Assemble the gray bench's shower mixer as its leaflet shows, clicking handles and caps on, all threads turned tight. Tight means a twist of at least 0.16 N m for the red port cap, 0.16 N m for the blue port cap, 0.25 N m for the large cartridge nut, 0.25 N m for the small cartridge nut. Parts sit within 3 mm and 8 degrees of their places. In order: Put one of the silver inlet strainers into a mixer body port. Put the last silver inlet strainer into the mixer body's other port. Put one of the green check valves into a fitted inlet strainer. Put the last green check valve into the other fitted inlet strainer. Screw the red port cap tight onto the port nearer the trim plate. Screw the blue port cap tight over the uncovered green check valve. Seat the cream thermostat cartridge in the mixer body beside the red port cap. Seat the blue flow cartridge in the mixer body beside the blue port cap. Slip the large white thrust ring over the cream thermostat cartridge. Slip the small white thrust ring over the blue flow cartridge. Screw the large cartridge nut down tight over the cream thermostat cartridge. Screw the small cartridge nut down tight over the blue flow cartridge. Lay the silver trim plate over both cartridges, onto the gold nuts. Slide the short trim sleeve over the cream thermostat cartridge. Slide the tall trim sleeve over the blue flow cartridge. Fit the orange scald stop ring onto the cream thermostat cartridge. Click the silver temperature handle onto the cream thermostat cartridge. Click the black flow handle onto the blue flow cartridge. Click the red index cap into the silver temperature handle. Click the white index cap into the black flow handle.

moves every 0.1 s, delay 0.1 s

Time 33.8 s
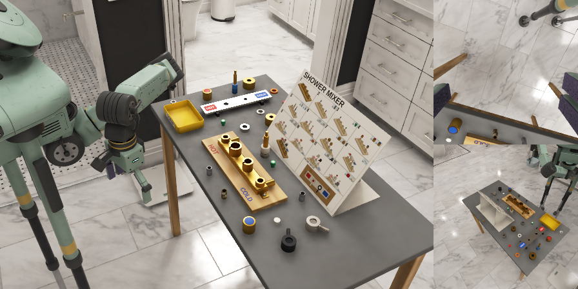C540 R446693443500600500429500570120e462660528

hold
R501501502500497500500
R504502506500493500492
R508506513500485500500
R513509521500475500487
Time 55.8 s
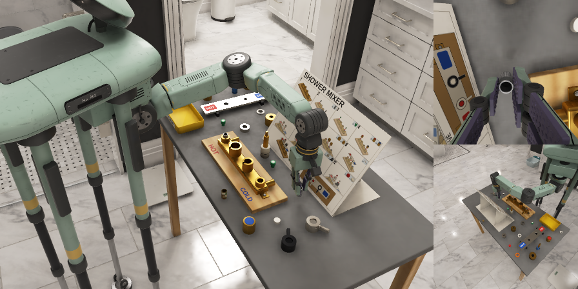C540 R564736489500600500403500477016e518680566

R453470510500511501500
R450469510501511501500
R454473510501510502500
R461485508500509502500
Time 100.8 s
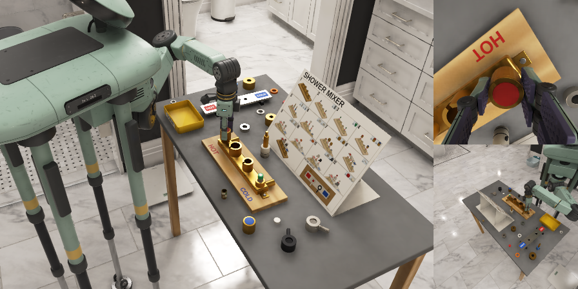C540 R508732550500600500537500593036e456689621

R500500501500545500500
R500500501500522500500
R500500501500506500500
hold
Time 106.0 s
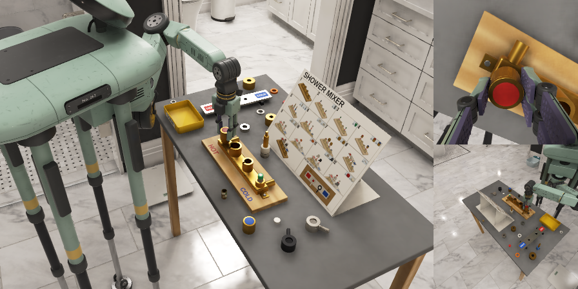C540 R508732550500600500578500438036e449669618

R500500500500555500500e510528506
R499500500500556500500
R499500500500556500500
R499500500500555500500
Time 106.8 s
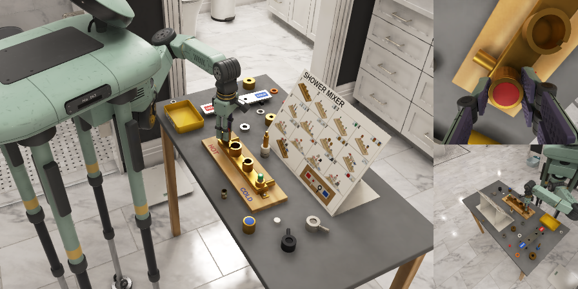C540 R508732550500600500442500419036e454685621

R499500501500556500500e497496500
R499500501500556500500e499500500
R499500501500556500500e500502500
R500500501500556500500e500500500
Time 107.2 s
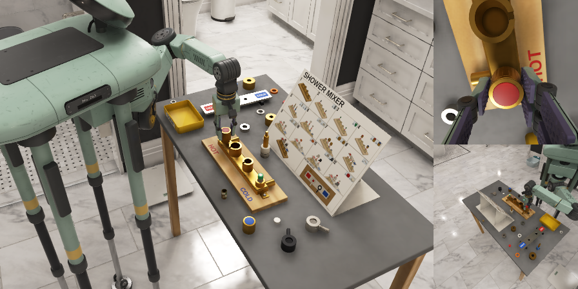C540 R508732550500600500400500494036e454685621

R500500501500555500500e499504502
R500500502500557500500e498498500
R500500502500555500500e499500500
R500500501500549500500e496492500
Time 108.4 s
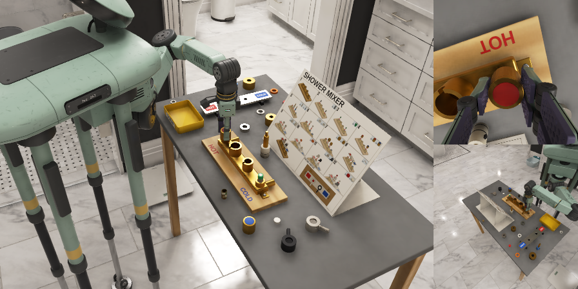C540 R508732550500600500490500599036e454685621

hold
hold
hold
hold
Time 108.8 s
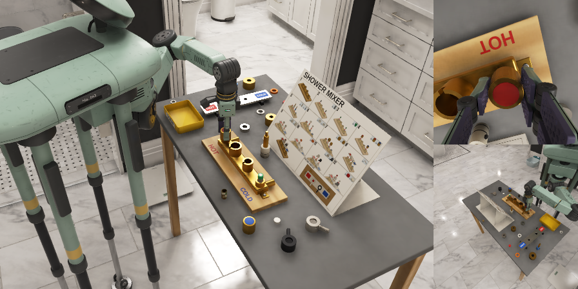C540 R508732550500600500488500599036e455686621

R500500500500504500500
R500500500500508500500
R500500500500507500500
R500500500500504500500
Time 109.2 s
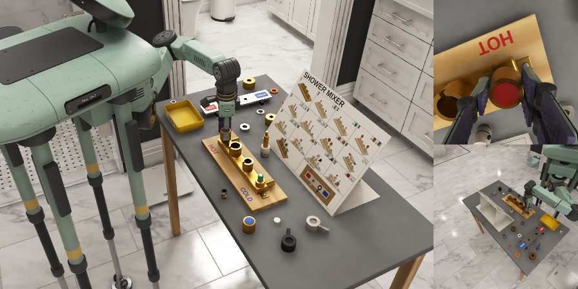C540 R508732550500600500494500600036e455687621

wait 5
R500499500
hold
hold
R500499500500501500511
hold
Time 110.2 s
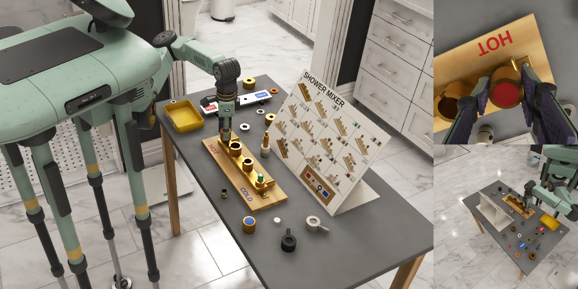C540 R508732550500600500495500600036e455687621

hold
hold
hold
hold
R500492500e496484498
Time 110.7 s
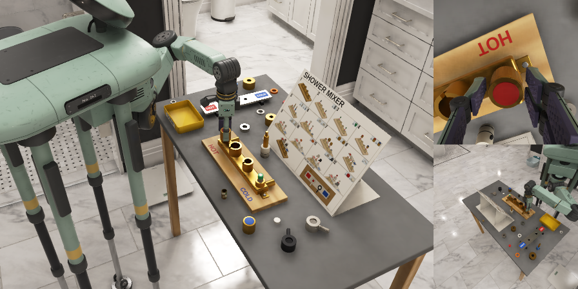C540 R508732550500600500496500600047e455687621

R500483500e493472496
R501471497500498500500e496468494
R501467493500494500500
R503474482500486500500
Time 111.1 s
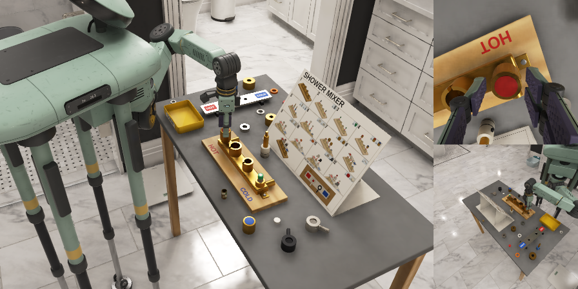C540 R508724549500600500494500600047e454675619

R505489471500478500503
R508500459500469500500e532471481
R509504451499462500503e545481477
R509506447499458500500e557498475
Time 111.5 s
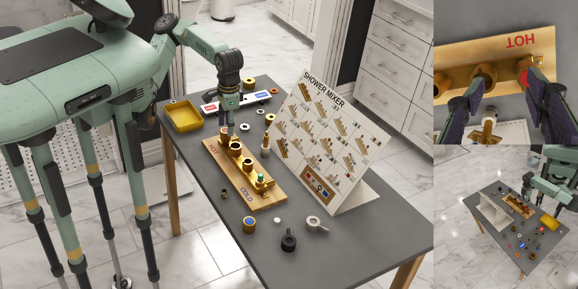C540 R510719536500600501460499592051e466664611

R510507446499457500500e560506472
R510507446499458500500e558507467
R509507445500457500503e556507462
R509507445500457500500e551503458
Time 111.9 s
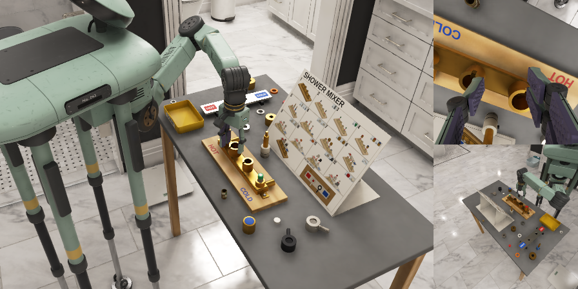C540 R514722517499600500420499560052e485666602

R510507444499456500500e545501455
R510506444499457499500e541503453
R510507445499457499503e537506451
R510507446500457499500e535511450
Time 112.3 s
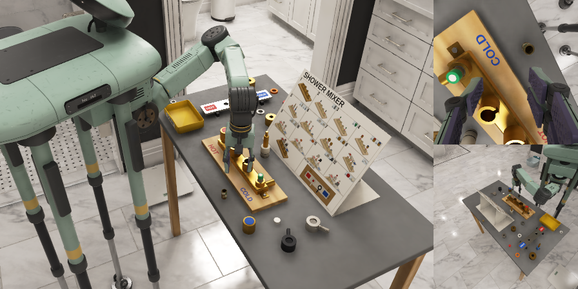C540 R518724492499600500400499496056e508667578

R510507446500457500500e528503449
R510507445499457499500e525507448
R510506448499459499503e519506451
R507508458499467499500e513505460
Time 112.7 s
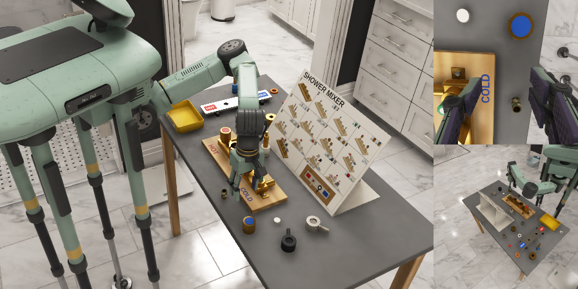C540 R522727470500600501420500440059e518670557

R506510468499475499500
R504514482499485499500
R502516492
R501512498500498500500
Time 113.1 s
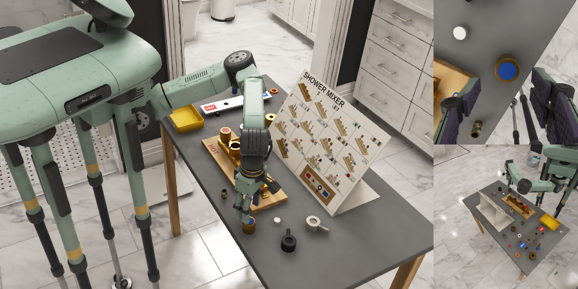C540 R524731458500600500442500419061e520670549

hold
hold
hold
R500506501499500500495
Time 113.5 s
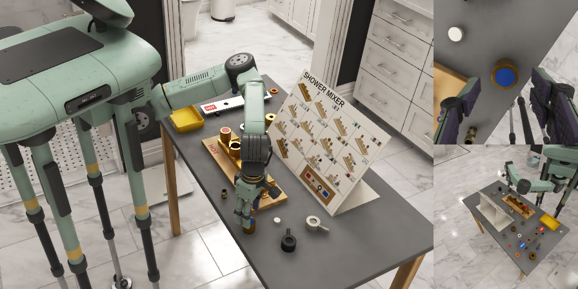C540 R524734458500600500443500418061e521671548

R501512500499500500490
R501519500
R501521500500500500493
R500520500
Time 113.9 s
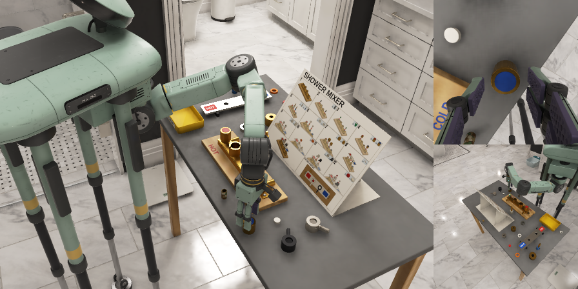C540 R524738458500600500443500418051e521673548

R499516500
R500509500
hold
hold
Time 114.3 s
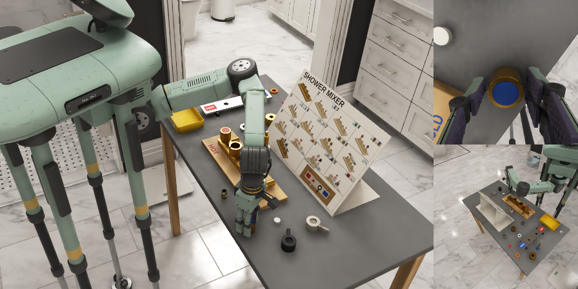C540 R524745458500600500443500418049e522676548

R500499500500500500460
R500500500500500500460
R500500500500500500460
R499500500500500500460
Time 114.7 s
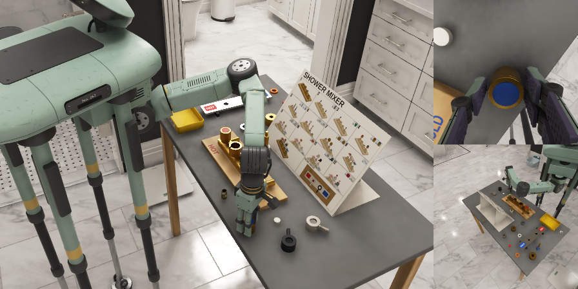C540 R524745458500600500443500418038e522676548

R499500500500500500490
R500500500500500500490
R500500500500500500490
hold
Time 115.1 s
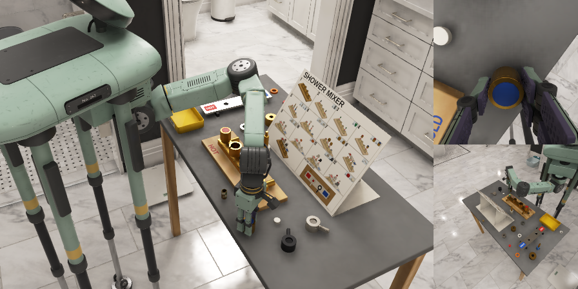C540 R524745458500600500443500418037e522676548

R500500500
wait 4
R500492501
R501483502500497500500
R502478508500488500500
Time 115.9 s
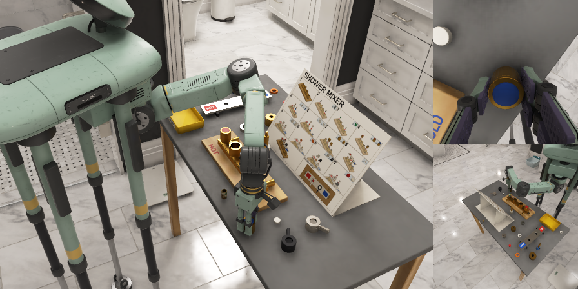C540 R524743458500600500443500418036e521674549

R504478514500478500500
R506477521500468500500
R507477524500461500500e492494523
R508477527500457500500e492497524
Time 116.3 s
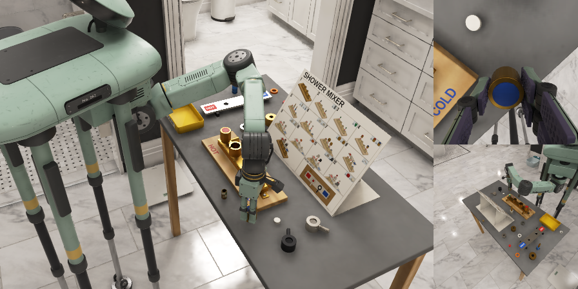C540 R526734465501600500475500403036e518669556

R507479527500457501500e493501524
R508477528501456501500e491497523
R507478527501457501500e488492521
R508478527501457500500e487490521
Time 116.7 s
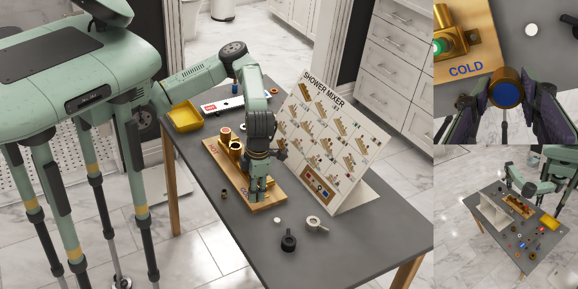C540 R529725476500600500535500406036e514668566

R507477527500457500500e489495520
R507478527500457500500e487492520
R508481526500458500500e483485518
R507490524501460500500e483484516
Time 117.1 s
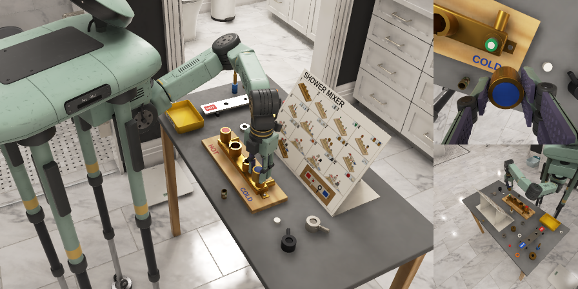C540 R532717485501600500578499437036e510665573

R506503521500466501500
R505521516500475501500
R503534510500485500500
R501533504500493500500
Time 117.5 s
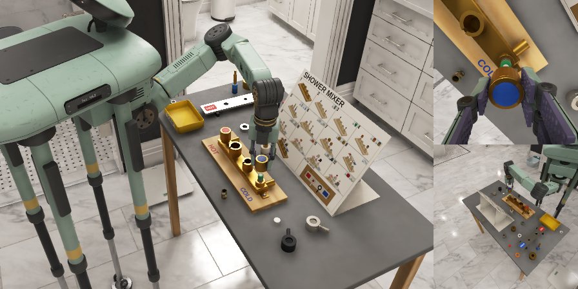C540 R534719494500600500599500483036e505663580

R500524502
R500513500
hold
hold
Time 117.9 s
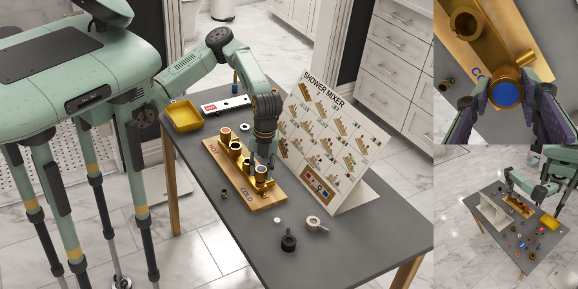C540 R535728495500600500599500487036e505665581

hold
hold
R500502500
R500504500
R500506500
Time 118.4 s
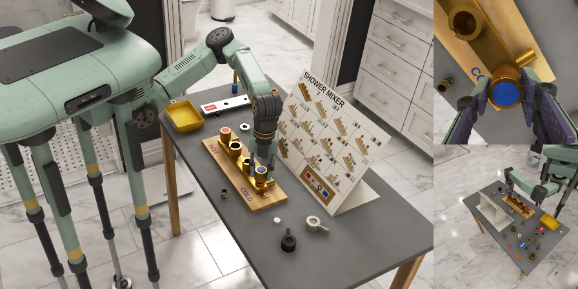C540 R535728495500600500599500487036e505665581

R501506501
R501506501
R500500500
hold
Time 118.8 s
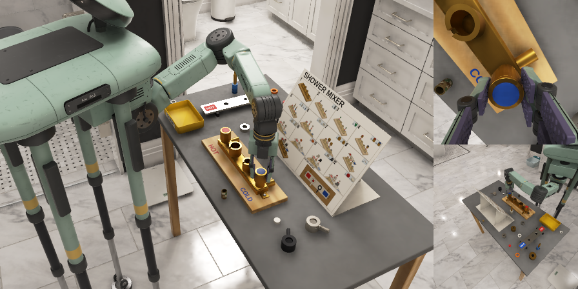C540 R535730495500600500599500487036e506666581

hold
hold
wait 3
R501500501500506500500
R502501502500514500500
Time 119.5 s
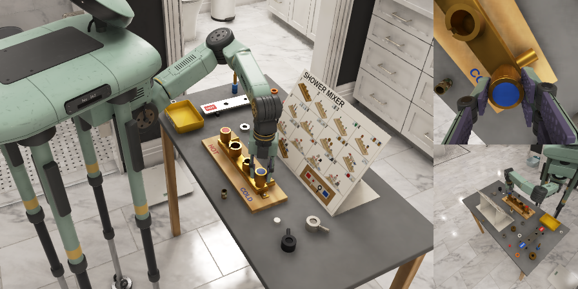C540 R535730495500600500599500486036e506666581

R501501502500519500500
R499501502501521499500
R499501501501521499500
R500502500501520500500
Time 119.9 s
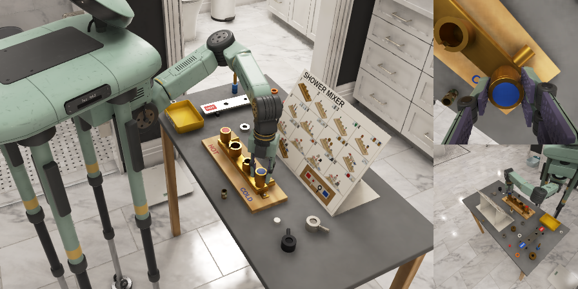C540 R535730495501600500592499461036e506668581

R500502500500521500500
R500502500500520500500
R501502500500507500500
R501502500500492500500
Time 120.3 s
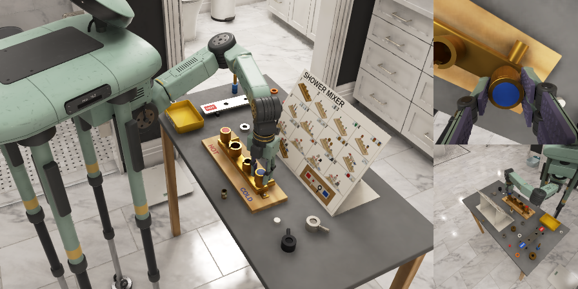C540 R535731495500600500578499437036e507671581

R501501500500482500500
R502502501500479500500
R502502502500476500500
R501501502500476499500
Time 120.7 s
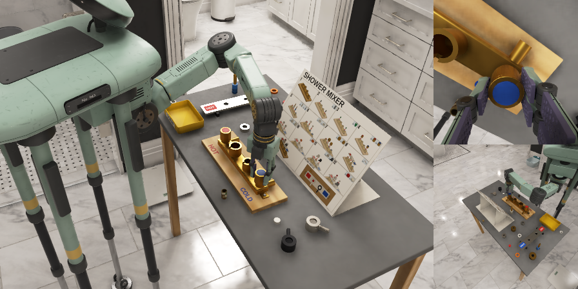C540 R535731495500600500590500456037e506668581

R501501501501477499500
R501502502500478500500
R500502501500484500500
R500502501500490500500
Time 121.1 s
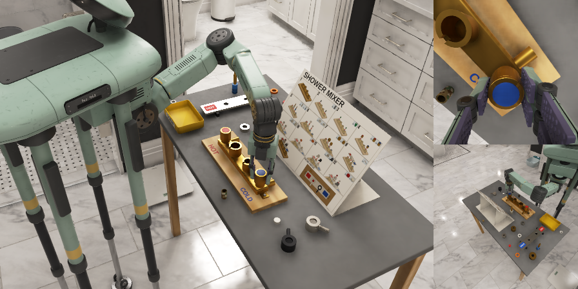C540 R535731495500600500598500482037e505665581

hold
hold
R501501501501521500500
R501502501501543500500
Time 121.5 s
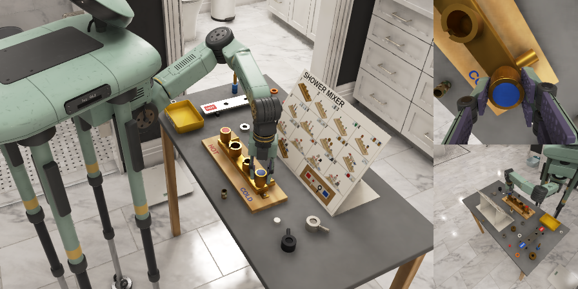C540 R535731495501600500599499484036e506666581

R501502501500555500500e507521503
R501502501500557500500
R500502501500558500500
R500502501500558500500
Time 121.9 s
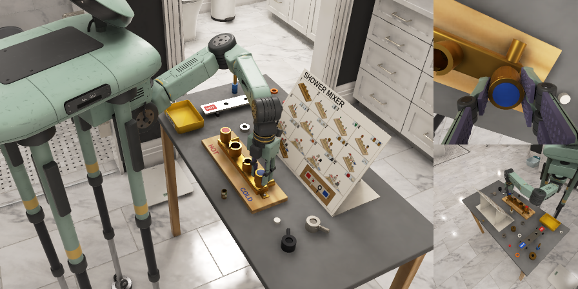C540 R535731495500600500560500420036e508673582

R500502501500557500500e506519499
R500502501500558499500
R500502501500558499500
R500502501500558500500
